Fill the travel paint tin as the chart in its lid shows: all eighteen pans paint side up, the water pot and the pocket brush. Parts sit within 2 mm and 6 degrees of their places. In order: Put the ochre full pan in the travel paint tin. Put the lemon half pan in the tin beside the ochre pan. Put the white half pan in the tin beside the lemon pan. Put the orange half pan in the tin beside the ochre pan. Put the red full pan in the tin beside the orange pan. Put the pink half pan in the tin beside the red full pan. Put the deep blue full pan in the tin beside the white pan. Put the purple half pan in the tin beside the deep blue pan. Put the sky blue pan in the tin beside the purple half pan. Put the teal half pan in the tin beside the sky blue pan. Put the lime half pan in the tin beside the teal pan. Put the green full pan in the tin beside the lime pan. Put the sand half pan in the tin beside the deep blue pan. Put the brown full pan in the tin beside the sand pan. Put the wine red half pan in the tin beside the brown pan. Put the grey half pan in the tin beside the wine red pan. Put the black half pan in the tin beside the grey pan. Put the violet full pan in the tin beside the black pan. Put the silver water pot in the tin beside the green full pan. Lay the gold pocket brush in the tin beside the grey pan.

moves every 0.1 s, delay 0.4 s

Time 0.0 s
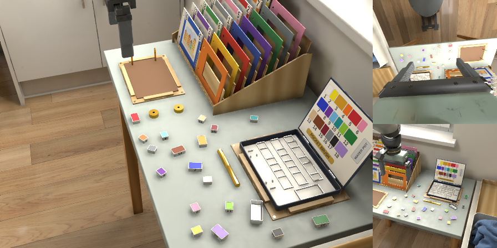C542 R472606426500600500470500595110e401505388

hold
B505500500
B518500500
B534500500
B543500500
B543500500
B533500500
B516500500
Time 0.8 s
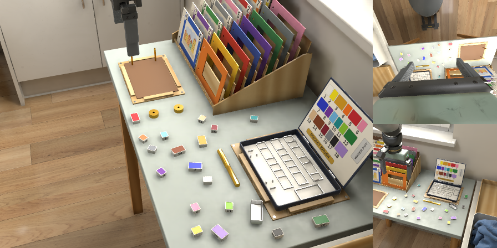C542 R478606428500600500470500595110e408505390

hold
hold
hold
hold
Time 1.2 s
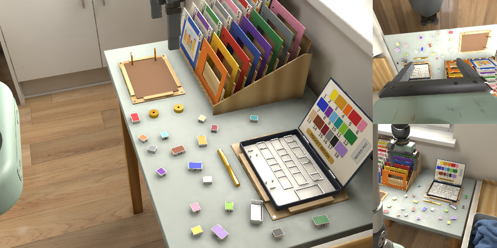C542 R493606433500600500470500595110e422505395

hold
hold
R504507500500494500480
R508515500500488500460
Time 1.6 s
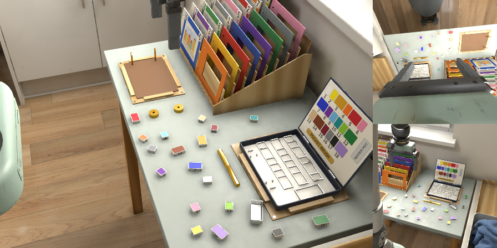C542 R492606432500600500470500595110e421505394

R512523501500485500500
R513527501500483500470
R514531501500481500500
R515533501500481500480
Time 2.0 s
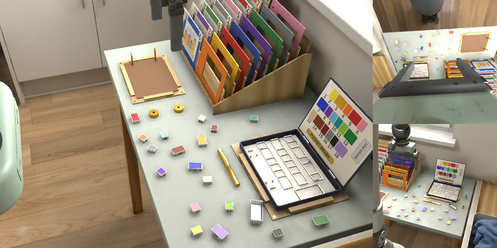C542 R493609432500600500461500592080e424506395

R514535501500482500500
R512535501500482500500
R511535501500481499500
R510536500500481499500
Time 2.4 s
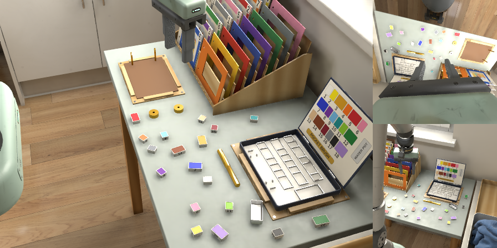C542 R500623433500600500438500578030e436510398

R509536500500482500500
R509536500500482500500
R508536501500481500500
R507536500500481500500
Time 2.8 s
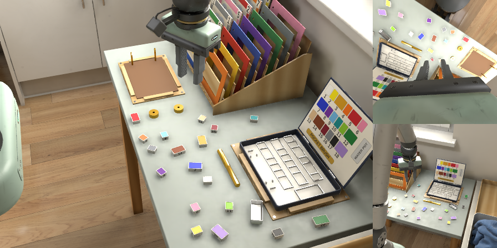C542 R505638433500600500418500557030e448517400

R506537500500482500500
R505536500501482499500
R504533501501481499500
R503529500500482500500
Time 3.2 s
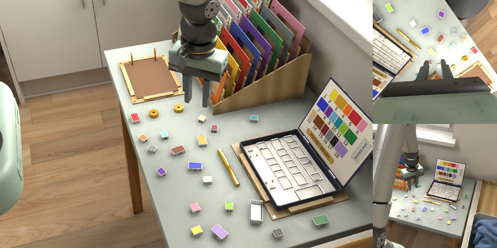C542 R508655433499600500405500532030e460526401

R502523500500483500500
R501516500500485500500
R501510500500489499500
R501507500500492499500
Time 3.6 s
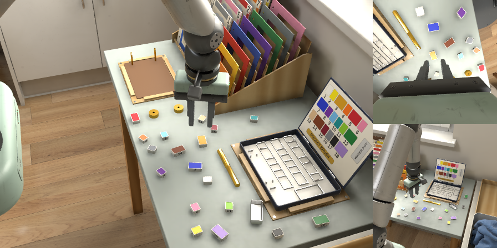C542 R510669434500600500400500504030e470536402

R500503500500496500500
R500501500
R500500500500500500500
hold
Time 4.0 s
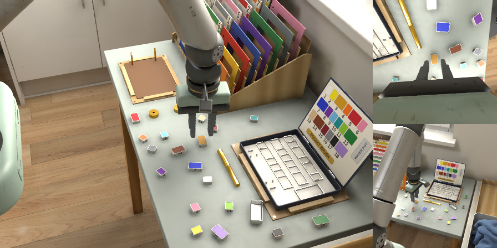C542 R510675434500600500401500486030e473540402

R500500500
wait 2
R501504499
R501508497
R501509497
R501508499
R500505500
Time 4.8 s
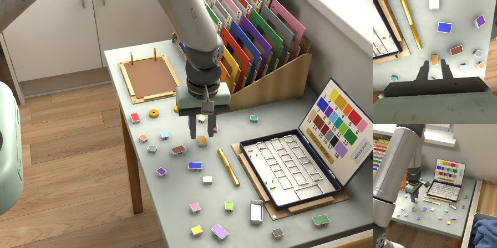C542 R511675433500600500401500485030e474541402

R500503500
hold
hold
R500500500500500500486
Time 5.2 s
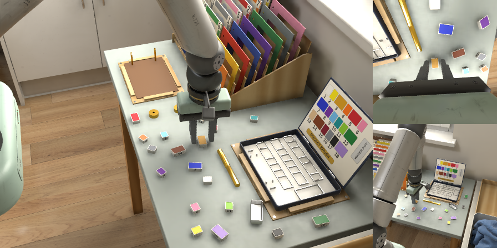C542 R511679433500600500401500485030e475543402

hold
hold
hold
hold
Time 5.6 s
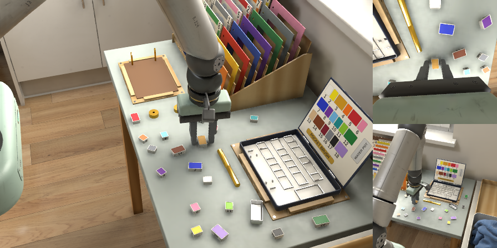C542 R511679433500600500401500485030e476543402

hold
R500493500
R501486500500499500500
R506481499500498500500
R515480497500498500500
R527485495500498500500
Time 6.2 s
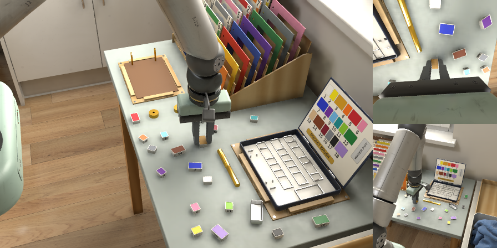C542 R511679433500600500401500485019e475542402

R538491493500497500500
R545497492500497500500
R548500491500497499500
R549501491500497499500
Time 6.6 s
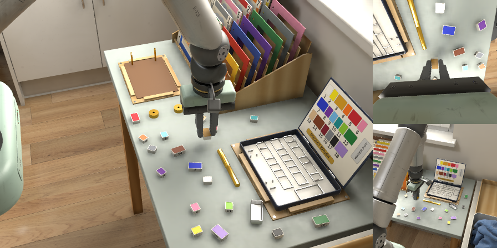C542 R518670431500600500402500482019e474540397

R549500491500497499500
R549500491500497499500
R547500492500497499500
R541500493
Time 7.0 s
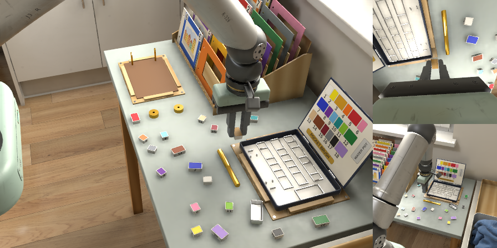C542 R535670428501600500403500478019e481550393

R534501494501498499500
R523504496501497499500
R513508497500497499500
R506508499
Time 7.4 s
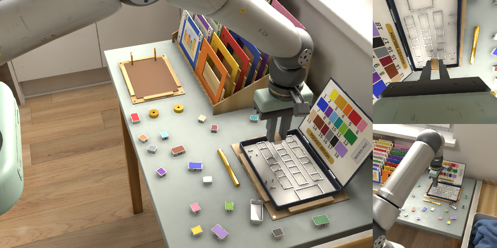C542 R556670425501600500404501473019e488563391

R502508500
R501505500
R500503500
R500502500
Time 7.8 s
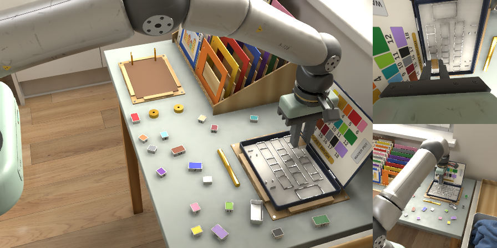C542 R565672423502600501405502470019e491571392

hold
hold
hold
R499503499
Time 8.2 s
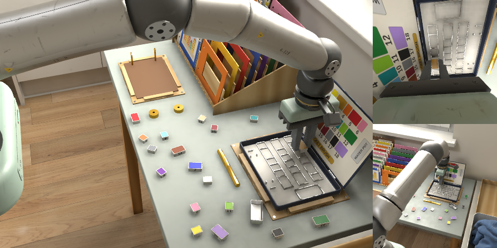C542 R565674423502600501405502470019e491572392

R499506499
R500508500
R500507500
R500504500
hold
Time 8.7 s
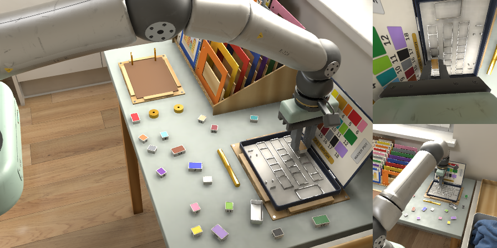C542 R565675423502600501405502470019e491573392

hold
R500500500500500501504
hold
hold
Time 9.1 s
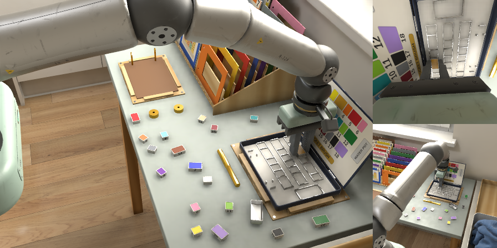C542 R565677423502600501405502470019e491574392

hold
R500497500
R500491500
R497485498500499500500
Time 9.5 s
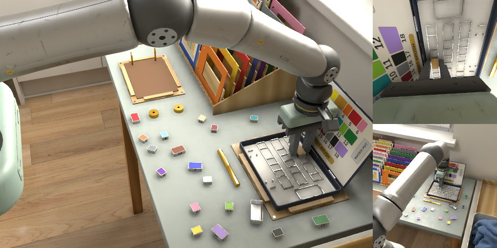C542 R565677423501600501405501470023e491575392

R493483493
R485487486500499500503
R476493479500498500500
R468498472
R463500468500499500500
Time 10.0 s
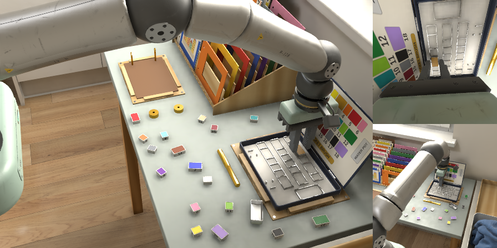C542 R564673422501600501405501469023e490569390

R460500466500498501500
R460500465500498501500
R460500465
R460500465500498501500
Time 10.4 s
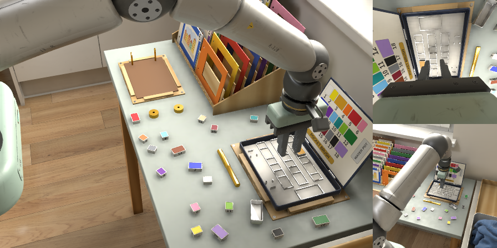C542 R553670412502600501406502467026e484555382

R460500465
R460500465500498501500
R461500465
R463500467499499500500
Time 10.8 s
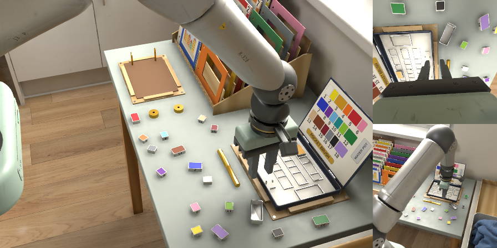C542 R535670396501600501406501465026e477544372

R467502471499498501500
R473504477500498501500
R481507483
R489508490500499500500
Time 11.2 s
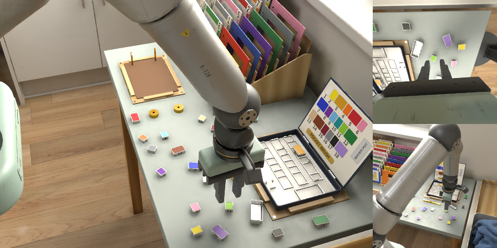C542 R518670381501600501407501463026e468536364

R495508495
R498505498
R500502500
R500501501
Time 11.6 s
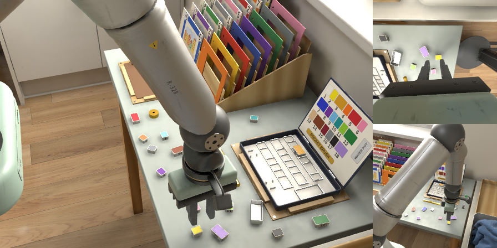C542 R507672372500600500408501461026e466534360

hold
R500500500
hold
R500503500
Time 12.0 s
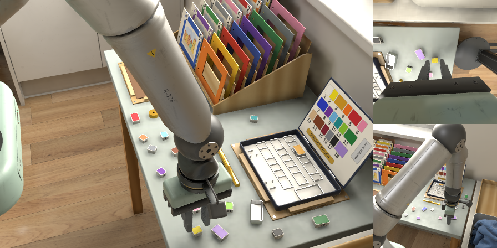C542 R507674371500600500408500460026e466535360

R500508500500499500500
R500511500
R500510500
R500507501
R500504501
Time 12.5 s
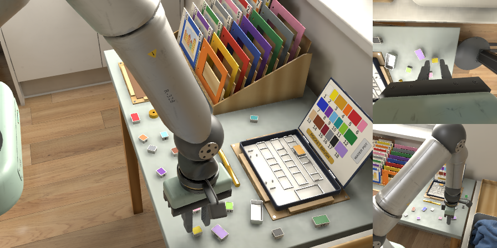C542 R507676371500600500409500459026e467536360

hold
hold
R500500499500500500491
hold
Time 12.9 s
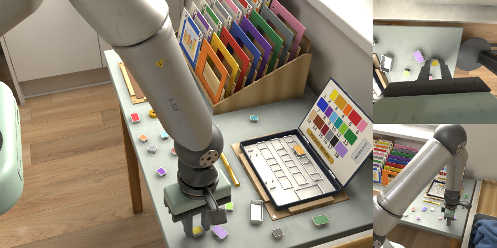C542 R506679371500600500409500459026e470538361

hold
hold
hold
hold
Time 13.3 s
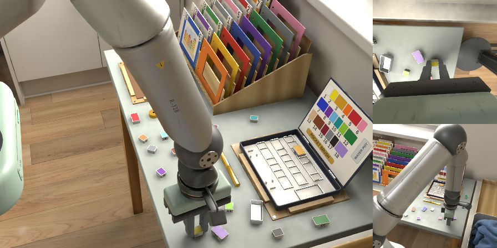C542 R507679371500600500409500459019e470538360

R500493500
R501486501
R505481506500501500500
R511480512
R520485521500502500500
R528492528
R534497534500501500500
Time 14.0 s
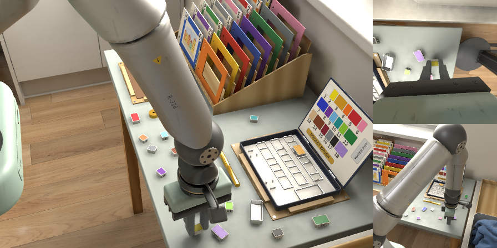C542 R507675372500600500409500459019e467535360

R536499536500502500500
R536501538
R537501538500502499500
R537500537
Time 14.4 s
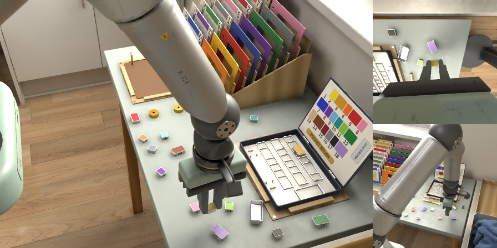C542 R517670382500600500408500462019e470537366

R537500537500501499500
R537500537501502500500
R536500537
R536500537500501499500
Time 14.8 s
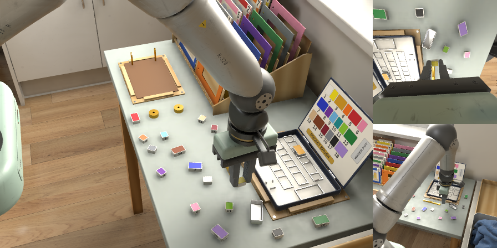C542 R533670398501600500407501464019e478545375

R535500536500502499500
R531500531500502499500
R525501525
R517504517500501499500
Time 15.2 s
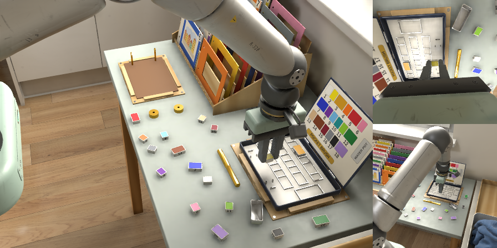C542 R551670417501600501406501466019e485556385

R510507509500502499500
R505508504
R502508502
R501506500
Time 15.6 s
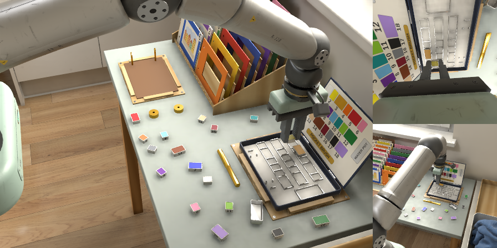C542 R561670427501600500405501468019e489568394

R500503499
hold
hold
hold
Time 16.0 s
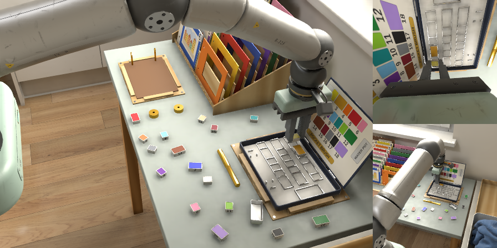C542 R563673429502600500405502470019e490571396

R500503501
R500507501
R500508500
R500507500
R499504500
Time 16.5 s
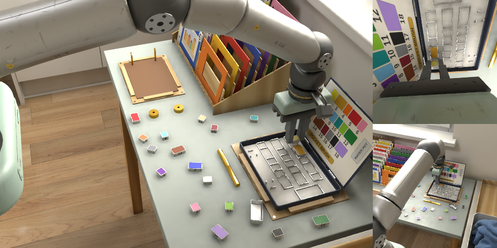C542 R563674429502600500405502470019e490572396

hold
R500500500
hold
R500500500500500500504
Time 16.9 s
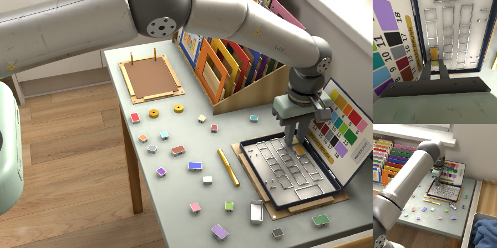C542 R563677429502600500405502470019e491573396

hold
hold
hold
R500499500
R500494500
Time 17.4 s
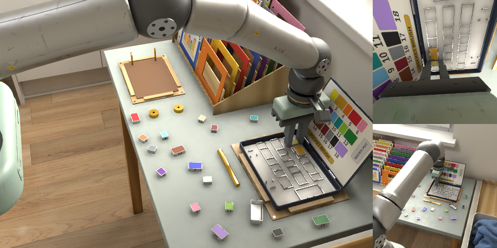C542 R563677429502600500405502470023e491573396

R499488500
R494484497500501500500
R487484493500503501508
R476490487500505501500
R466497482500505500500
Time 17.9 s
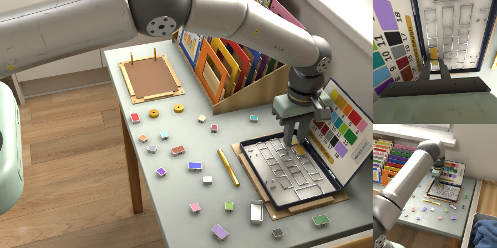C542 R563674429502600500405502470023e490571396

R457499478500505500500
R453499475500505501500
R451500475500505501500
R451501475500505501500
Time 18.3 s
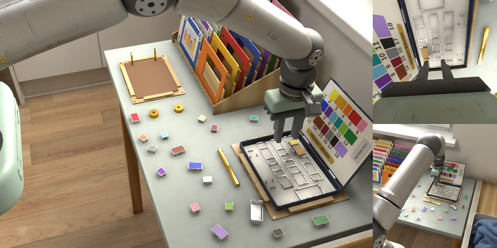C542 R551670423502600500403502476031e486559391

R452500476500505501500
R456500477500505501500
R464503481500505501500
R472507485500505501500
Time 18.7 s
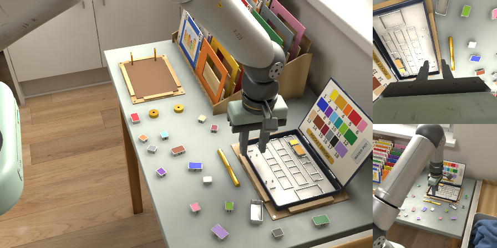C542 R532670413501600500401501483031e478544385

R482508491500504501500
R490508495499503501500
R495506498
R498504500
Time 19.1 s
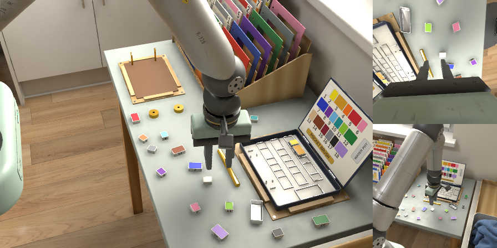C542 R516672404501600501400501491031e472536383

hold
hold
hold
hold
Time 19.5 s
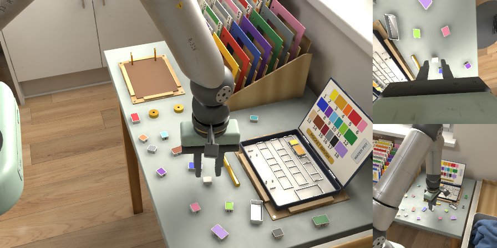C542 R513674403500600500400500494031e472537384

R501506500500501500500
R501511499
R500511499500501500500
R499508500
R500505501
